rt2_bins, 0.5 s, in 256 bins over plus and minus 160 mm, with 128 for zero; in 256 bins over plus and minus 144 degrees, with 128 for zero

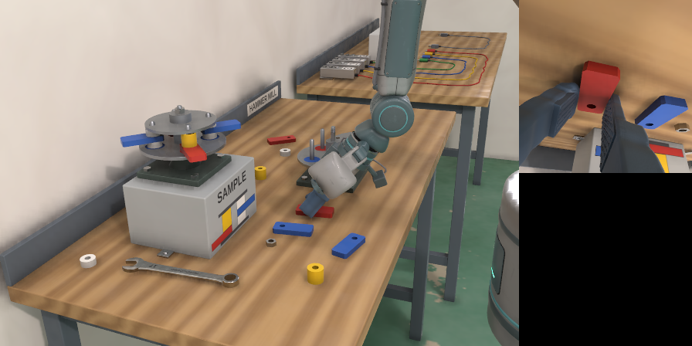R 518 11 19, 58 15 -80, -12 99 10, 29. Camera 174 982 530, 39 -84 -39, -91 -40 -4

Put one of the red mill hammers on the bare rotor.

0 128 124 146 128 128 128 208
